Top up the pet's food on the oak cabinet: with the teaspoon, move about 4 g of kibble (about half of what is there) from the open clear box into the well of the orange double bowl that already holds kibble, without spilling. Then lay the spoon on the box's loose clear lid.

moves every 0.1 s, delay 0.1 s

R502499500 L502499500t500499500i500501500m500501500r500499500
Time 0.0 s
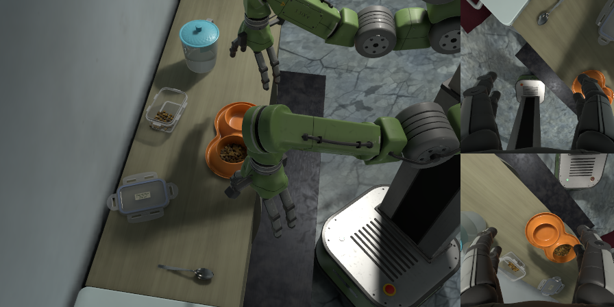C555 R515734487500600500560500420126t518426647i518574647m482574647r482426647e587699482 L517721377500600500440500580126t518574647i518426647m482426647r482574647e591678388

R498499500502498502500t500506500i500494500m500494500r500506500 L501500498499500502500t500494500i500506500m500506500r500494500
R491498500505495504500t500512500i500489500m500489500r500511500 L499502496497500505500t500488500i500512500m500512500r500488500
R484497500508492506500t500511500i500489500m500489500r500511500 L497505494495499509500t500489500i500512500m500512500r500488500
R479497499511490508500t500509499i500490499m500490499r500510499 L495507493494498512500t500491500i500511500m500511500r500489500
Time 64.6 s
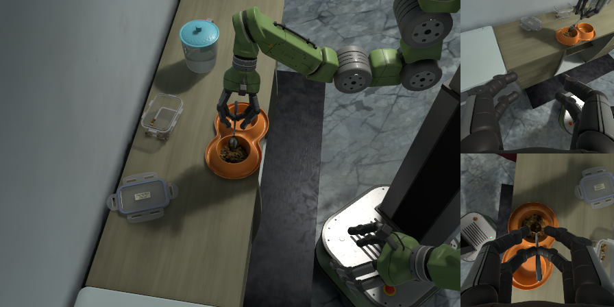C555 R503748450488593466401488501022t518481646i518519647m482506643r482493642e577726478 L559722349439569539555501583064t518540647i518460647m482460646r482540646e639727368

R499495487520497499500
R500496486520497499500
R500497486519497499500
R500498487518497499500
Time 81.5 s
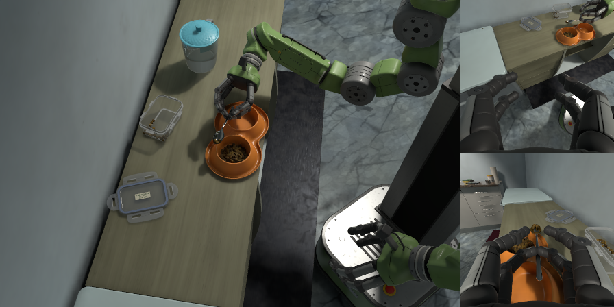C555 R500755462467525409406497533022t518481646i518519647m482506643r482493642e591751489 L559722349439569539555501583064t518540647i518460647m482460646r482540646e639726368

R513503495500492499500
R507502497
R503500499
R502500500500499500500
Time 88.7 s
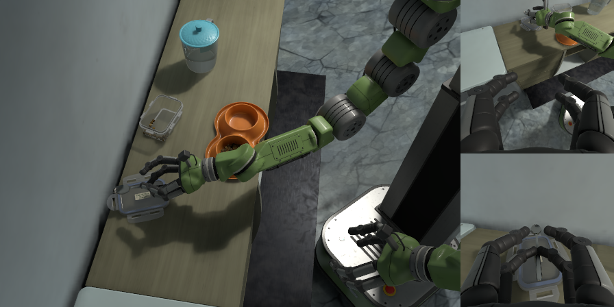C555 R448762411403523492491498600022t518481646i518519647m482506643r482493642e574751457 L559722349439569539555501583064t518540647i518460647m482460646r482540646e639726368

R501513501
R502508501
R501503501
R501502501
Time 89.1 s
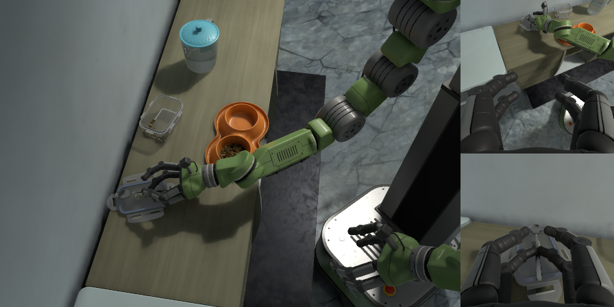C555 R447767411403523492491498600022t518481646i518519647m482506643r482493642e574752457 L559722349439569539555501583064t518540647i518460647m482460646r482540646e639726368

hold
hold
hold
hold
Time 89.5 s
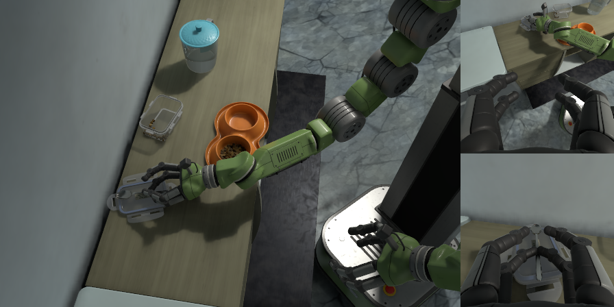C555 R447768411403523492491498600022t518481646i518519647m482506643r482493642e574752457 L559722349439569539555501583064t518540647i518460647m482460646r482540646e639726368

hold
R501498500
hold
hold
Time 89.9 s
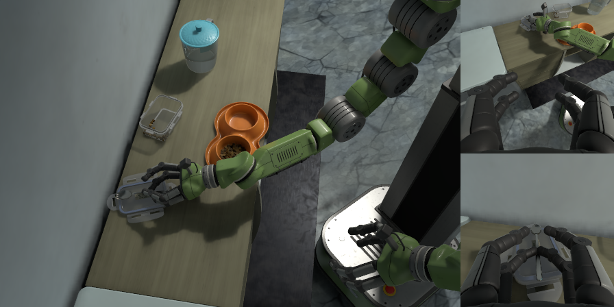C555 R447768411403523492491498600022t518481646i518519647m482506643r482493642e574752457 L559722349439569539555501583064t518540647i518460647m482460646r482540646e639726368

hold
Rm500512500r500488500
Rm500510498r500490498
Rm500512500r500489499
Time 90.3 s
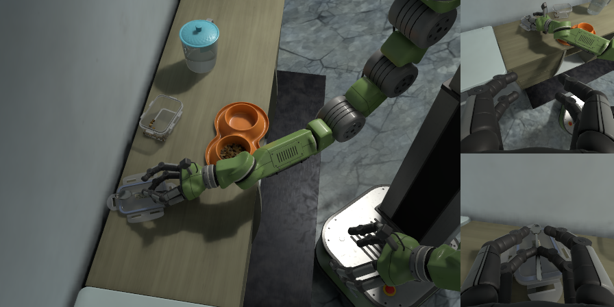C555 R447768411403523492491498600022t518481646i518519647m482508642r482491641e574752457 L559722349439569539555501583064t518540647i518460647m482460646r482540646e639726368

Rm500514504r500487504
Rm500509505r500492505
Rm500505504
Rr500499502
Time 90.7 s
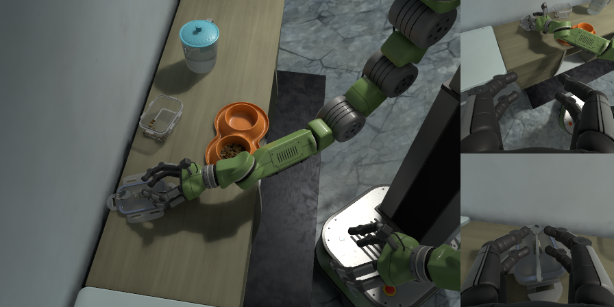C555 R447768411403523492491498600022t518481647i518519647m482524646r482477645e574752457 L559722349439569539555501583064t518540647i518460647m482460646r482540646e639726368

hold
hold
R503490501t500493500i500508500m500503500r500497501
R505481501t500487500i500513500m500509500r500491501
R509473503t500483500i500518500m500514500r500486500
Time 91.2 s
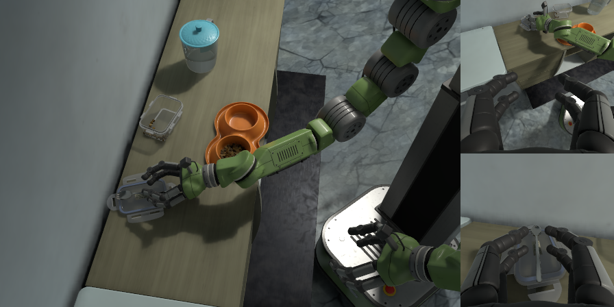C555 R448764411403523492491498600035t518474647i518525647m482526647r482474647e575752458 L559722349439569539555501583064t518540647i518460647m482460646r482540646e639726368

R513469504t500482500i500519500m500517500r500483500
R519464507t500482500i500519500m500518500r500482500
R525462511t500484500i500517500m500517500r500483500
R530461514
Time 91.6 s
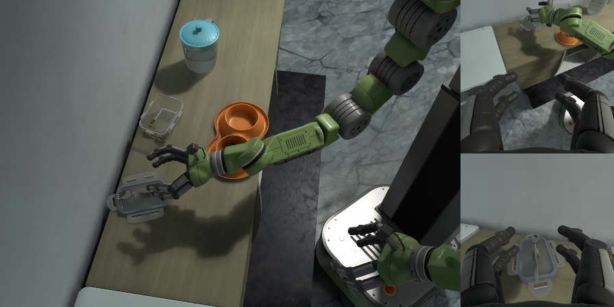C555 R455751414403523492491498600080t518452647i518547647m482547647r482453647e580752460 L559722349439569539555501583064t518540647i518460647m482460646r482540646e639726368

R532461514
R529466513
R523473511500500500500
R513484507
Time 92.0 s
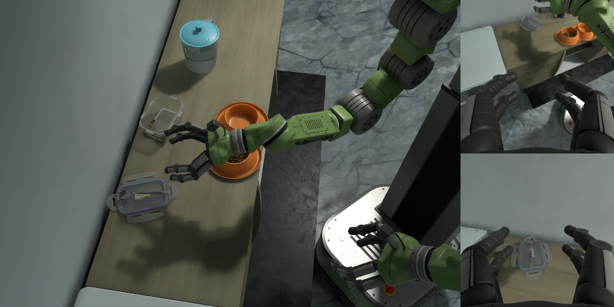C555 R467737419403523492491498600090t518447647i518553647m482553647r482448647e587752464 L559722349439569539555501583064t518540647i518460647m482460646r482540646e639726368

R506492503
hold
R501499501
hold
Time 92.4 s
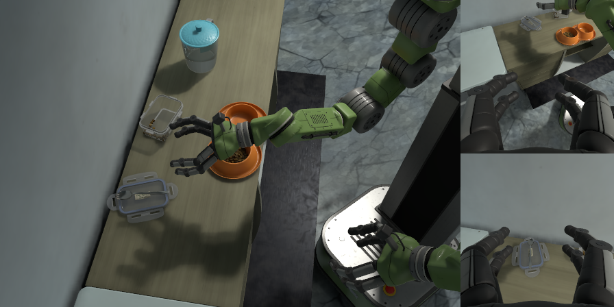C555 R468735420403523492491498600090t518447647i518553647m482553647r482447647e588752465 L559722348439569539555501583064t518540647i518460647m482460646r482540646e639726368

hold
hold
hold
hold
hold
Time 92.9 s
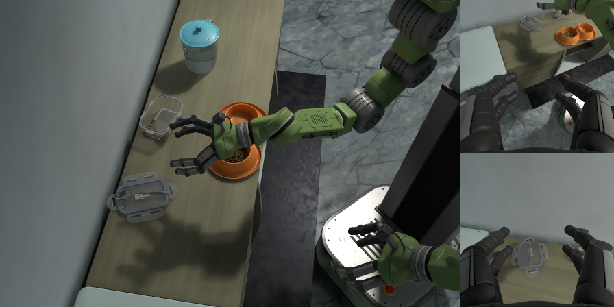C555 R468735420403523492491498600090t518447647i518553647m482553647r482447647e588752465 L559722349439569539555501583064t518540647i518460647m482460646r482540646e639726368

hold
hold
hold
hold
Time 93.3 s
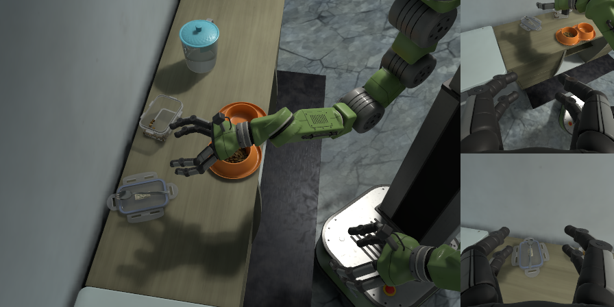C555 R468735420403523492491498600090t518447647i518553647m482553647r482447647e588752465 L559722349439569539555501583064t518540647i518460647m482460646r482540646e639726368

hold
hold
hold
hold
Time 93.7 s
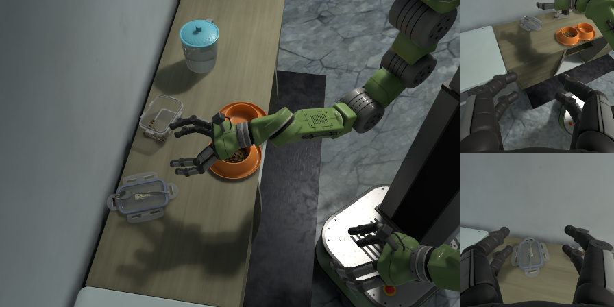C555 R468735420403523492491498600090t518447647i518553647m482553647r482447647e588752465 L559722349439569539555501583064t518540647i518460647m482460646r482540646e639726368

hold
hold
hold
hold
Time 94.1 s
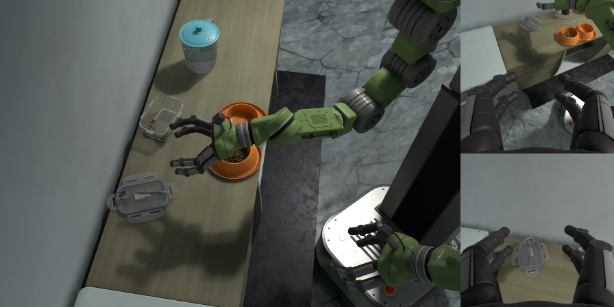C555 R468735420403523492491498600090t518447647i518553647m482553647r482447647e588752465 L559722349439569539555501583064t518540647i518460647m482460646r482540646e639726368

done
